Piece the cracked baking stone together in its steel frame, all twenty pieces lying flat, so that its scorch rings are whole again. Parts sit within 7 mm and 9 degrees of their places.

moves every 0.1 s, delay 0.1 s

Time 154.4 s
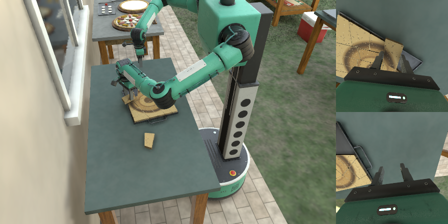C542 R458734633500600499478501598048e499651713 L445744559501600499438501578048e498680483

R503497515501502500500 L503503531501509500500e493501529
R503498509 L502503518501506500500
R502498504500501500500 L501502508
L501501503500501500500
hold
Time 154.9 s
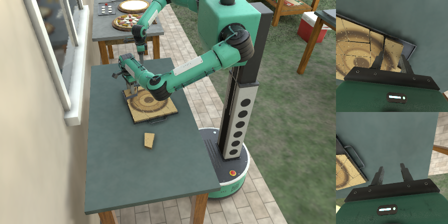C542 R459733641500600499482501598048e505649718 L445746574500600499450500587048e495680496

R501499500
hold
hold
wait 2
R502499497 L501498498
hold
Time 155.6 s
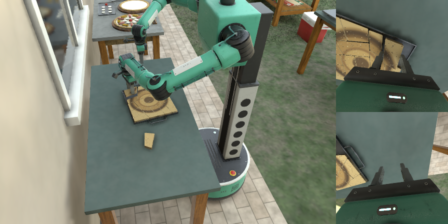C542 R459733641501600499482501598048e505649718 L445746575500600499451501587048e495680496

L502499498
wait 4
L501498499
hold
hold
hold
L501502498
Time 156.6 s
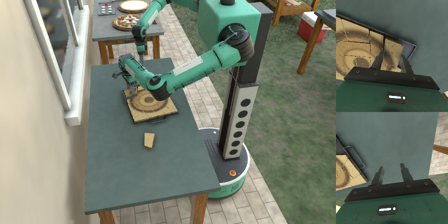C542 R459733640501600499482501598048e505649718 L446746574500600499450501587048e495680496

L501506497500500501500
L501507498
L501506499
L501505500
L501504499
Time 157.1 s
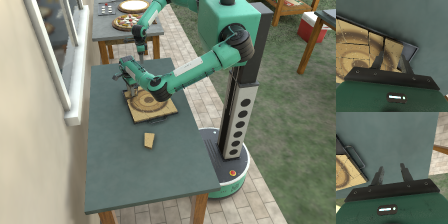C542 R459733640500600499482501598048e505649718 L445750573500600499450500587048e496682496

L501504499
L502504498
L503502497
L503500495
L502499496
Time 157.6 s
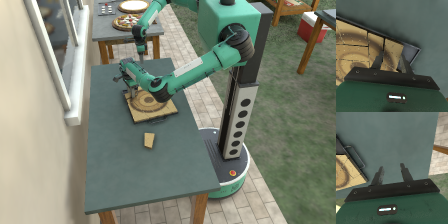C542 R459733640501600499482501598048e505649718 L446752573500600499451500587048e496683496

hold
hold
L502499499501500500515
hold
L501499499
hold
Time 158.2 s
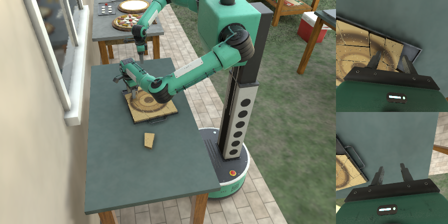C542 R459733640500600499482501598048e505649718 L446752572500600500451500587063e497683495

L501498499
L501494499
L502488498
L503483495500503500500
L505480487499508500500e497488487
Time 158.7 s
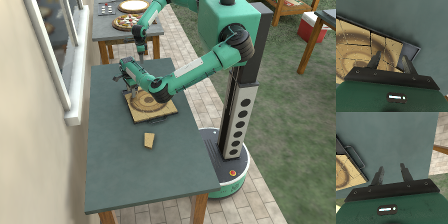C542 R459733640501600499482501598048e505649718 L446749572500600500451500587063e496682494

L511483472499518500500e501486471
L516489456500528500500e509487455
R501498498 L519495444500535500500e516489447
L522498439500539500500e520487445
L523500439500540499500e524486446
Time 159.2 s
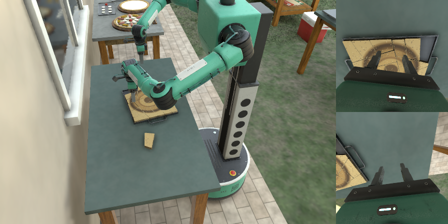C542 R459733640500600499482501598048e505649718 L453743551499600500495500600063e500676475

L522499438500541499500e527484448
L522499438499541500500e530484451
L522500438499540500500e533484454
L522499439500540500500e535482457
L522499439500540499500
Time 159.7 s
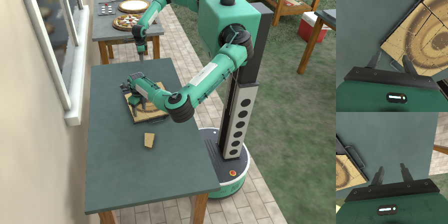C542 R459733640501600499482501598048e505649718 L464743518499600500565501576063e515667446

L521501439499540499500
L520503442499539500500
L518505448499535500500
L516506456500530500500e528489482
L512507468500522500500
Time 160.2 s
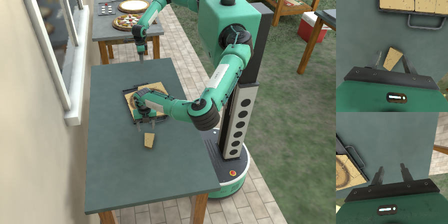C542 R459733640500600499482501598048e505649718 L475745488500600499599500517063e536659428

L509507477500515500500
L505506487499509500500
L503503494499504500500
L502501499500501500500
L501500500
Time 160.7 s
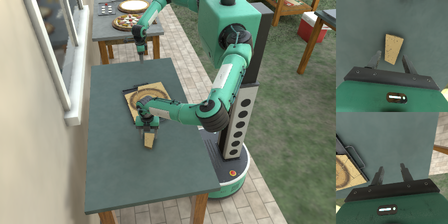C542 R459733640501600499482501598048e505649718 L478748479500600499600500496063e543657424

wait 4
L501499501
L501499502
hold
hold
hold
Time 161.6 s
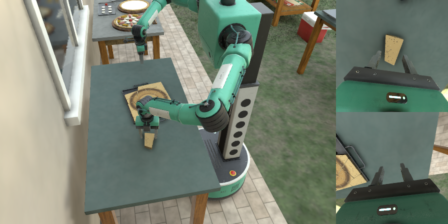C542 R459733640500600499482501598048e505649718 L478748479500600500600500496063e543657424

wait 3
L500503500
L500507499
L501509499
L501509499
L501508500
L501506501
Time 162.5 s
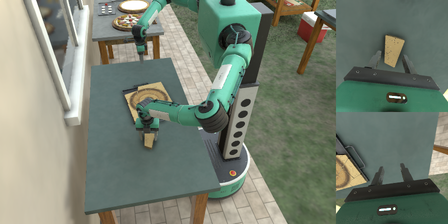C542 R459733640500600499482501598048e505649718 L477752479500600500600500496063e543659424

L501504501
L501502500
hold
hold
L501499500500500500460
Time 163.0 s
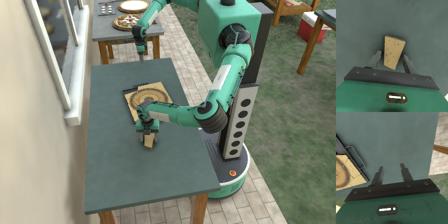C542 R459733640500600499482501598048e505649718 L477754479500600499600500496063e542660425

L501499500500500500460
L500499500500500500460
L500499500500500500490
L501498500500500500490
L501493500500500500490
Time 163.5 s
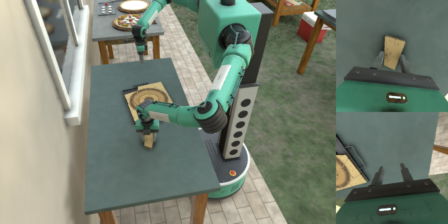C542 R459733640500600499482501598048e505649718 L477754479500600499600500496046e542660425

L501486500
L500479505500497500500
L498476512500494500500
L492480528500485500500e480497509
L487487544500476500500e467504518
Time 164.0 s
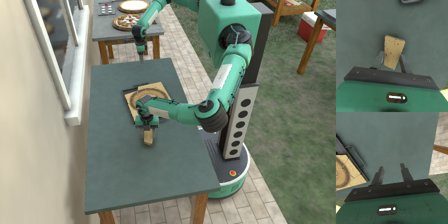C542 R459733640500600499482501598048e505649718 L477747481500600499600500500046e542658424

L483493555500471500500e459512527
L481497560500468500500e457517533
L482499561500466500500e457517537
L483499561500466500500e460518540
L482498561500467501500e462517543
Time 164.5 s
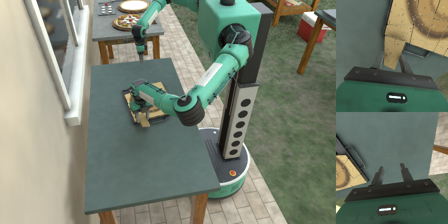C542 R459733640501600499482501598048e505649718 L467744510501600499586500552046e522663439

L482498562500466501500e464516547
L482499561501466500500e467516550
L482499561501466500500e470515552
L482499560500466501500e474514554
L482498560500467501500e477513557
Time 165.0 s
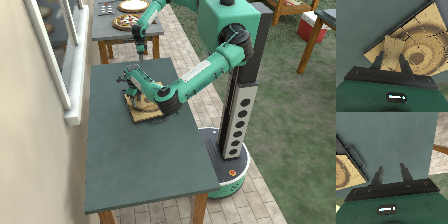C542 R459733640501600499482501598048e505649718 L457744543501600499538500592046e503672465

L482499559501467501500e481511557
L483500557501468501500e484510558
L485502551500471501500e489508555
L487503543500476501500e493506549
L490503531500482501500e496504537
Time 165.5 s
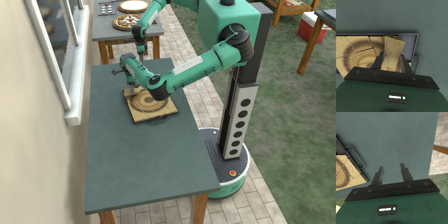C542 R459733640501600499482501598048e505649718 L448744575501600499480501598046e494678495

L494503520501487501500
L497502510501493501500
L499501504500497501500
hold
hold
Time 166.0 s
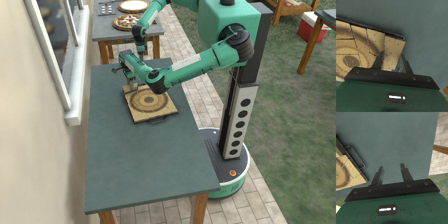C542 R459733640500600499482501598048e505649718 L444746586500600499460500592046e493679507

hold
hold
hold
L501498498
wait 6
L501503499
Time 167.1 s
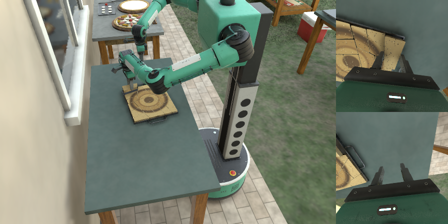C542 R459733640501600499482501598048e505649718 L444746585500600499460501592046e493679507

L500506498500499499500
L501507498
L501506499
L502506499
L503505498
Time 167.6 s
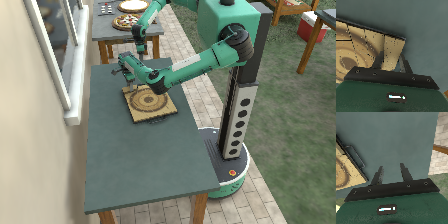C542 R459733640501600499482501598048e505649718 L444750585501600499459501591046e494681508

L502504498
L501503498
L501502499
hold
hold
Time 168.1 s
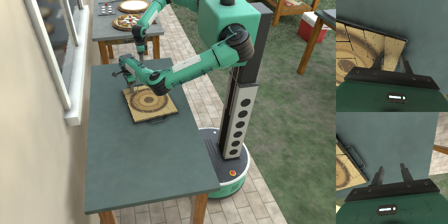C542 R459733640501600499482501598048e505649718 L444753585501600499459501591046e494682508

hold
L502499499500500500510
hold
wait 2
L501496499
L501491499
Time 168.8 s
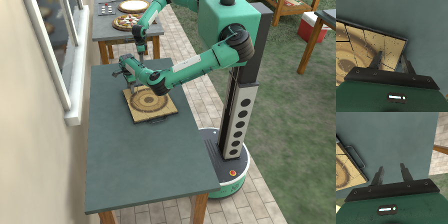C542 R459733640500600499482501598048e505649718 L444753585501600499459501591056e494682508

L502484497
L504479492
L510479479500498500500e499491475
L517483462500496500500e504494457
L522488447500495500500e511498445
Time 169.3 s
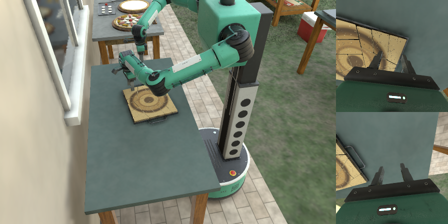C542 R459733640501600499482501598048e505649718 L446745581501600499458501591056e493679501

L526491439500494500500e518500438
L528493436500494500500e524499437
L528494436500494500500e528498440
L528494435500494499500e532495441
L527495436500494499500e535495445
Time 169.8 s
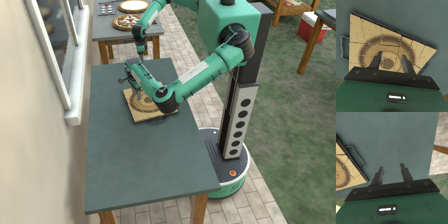C542 R459733640500600499482501598048e505649718 L459740549500600500449500586056e504678468

L527494436500494500500e538492447
L528494436500494500500e542489449
L528494435500493499500e545486453
L528495436500493499500e548484457
L527495438499494500500
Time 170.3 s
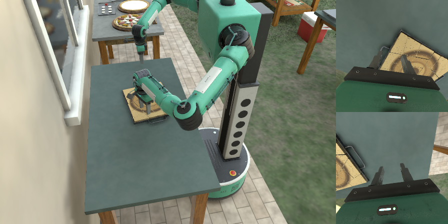C542 R459733640500600499482501598048e505649718 L473737515500600500439500579056e526673439

L526494439499494500500
L524494443500495500500
L521495450500495500500
L517496461500496500500
L513497472500497500500
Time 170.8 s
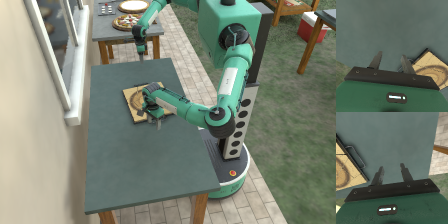C542 R459733640500600499482501598048e505649718 L486734484500600500431500572056e553663421

L508498483
L504499491
hold
hold
hold
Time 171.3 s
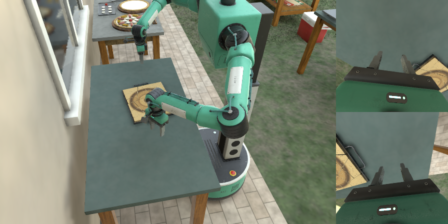C542 R459733640501600499482501598048e505649717 L489734475500600500429500570056e561660418

L502499500
hold
hold
hold
hold
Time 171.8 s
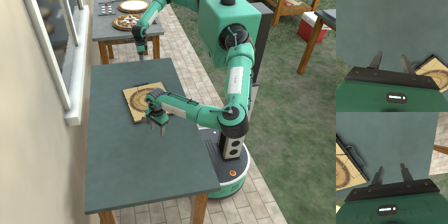C542 R459733640500600499482501598048e505649717 L490734475500600500429500570056e561660418

hold
hold
hold
hold
hold
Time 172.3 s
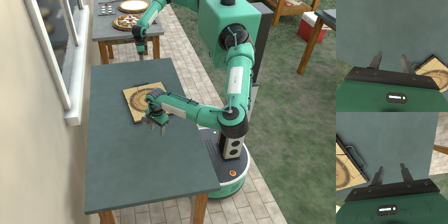C542 R459733640500600499482501598048e505649717 L490734475500600500429500570056e561660418

done
